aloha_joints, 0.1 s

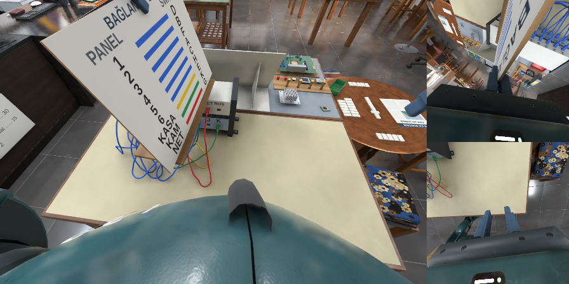R joints 110 72 -82 120 -76 103 -139, 376 -301 412, 16 3 -99, 17 -99 0, 29. L joints 130 58 -106 103 -73 66 47, 516 216 490, 51 -35 -79, 7 93 -36, 4. Torso joints 491. Base. Head 8 52. Camera 104 11 612, 61 9 -79, 14 -99 0
[2.276, 1.007, -1.858, 1.800, -1.268, 1.145, 0.829, 0.03, 1.925, 1.254, -1.429, 2.101, -1.333, 1.795, -2.426, 0.26, 0.491, 0.000, 0.000, 0.000, 0.140, 0.908]

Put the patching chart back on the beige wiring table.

[2.245, 1.034, -1.822, 1.782, -1.173, 1.153, 0.636, 0.00, 1.924, 1.255, -1.429, 2.101, -1.333, 1.795, -2.426, 0.26, 0.491, 0.000, 0.000, 0.000, 0.140, 0.908]
